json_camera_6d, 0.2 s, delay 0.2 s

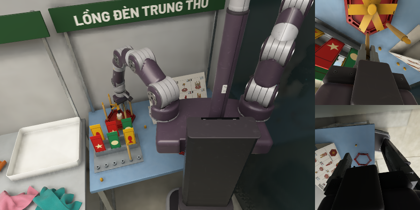R 538 -44 1108, 4 72 69, 35 64 -69, 94. L -220 23 1410, 5 73 68, 79 -44 42, 13. Base. Camera 1140, -5 -72 -69
{"right": {"position": [0.538, -0.044, 1.108], "rotation": [0.937, -0.269, 0.222, 0.346, 0.636, -0.690], "gripper": 0.094}, "left": {"position": [-0.220, 0.023, 1.410], "rotation": [-0.610, -0.519, 0.599, 0.791, -0.444, 0.421], "gripper": 0.013}, "base": [0.000, 0.000, 0.000]}

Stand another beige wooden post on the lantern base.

{"right": {"position": [0.538, -0.044, 1.108], "rotation": [0.937, -0.269, 0.222, 0.346, 0.637, -0.689], "gripper": 0.094}, "left": {"position": [-0.220, 0.028, 1.417], "rotation": [-0.610, -0.520, 0.598, 0.791, -0.444, 0.420], "gripper": 0.000}, "base": [0.000, 0.000, 0.000]}
